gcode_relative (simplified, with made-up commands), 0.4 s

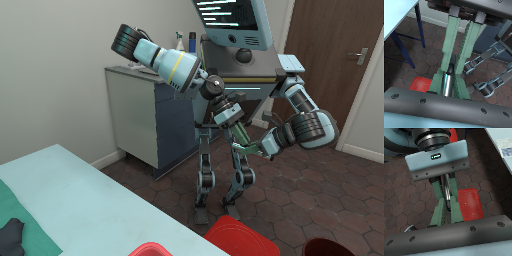R 479 -80 879, 45 50 -74, 74 -67 0, 12. L 485 -73 843, -51 -57 -64, -74 67 0, 23. Camera 1066 -348 1222, -89 13 -44, 13 99 3

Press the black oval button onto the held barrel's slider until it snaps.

T1 G91 G1 X1.2 Y0.0 Z-6.5 A0.0 B0.0 C0.0 S0.0
T2 G91 G1 X0.0 Y0.1 Z0.0 A0.0 B0.0 C0.0 S0.0
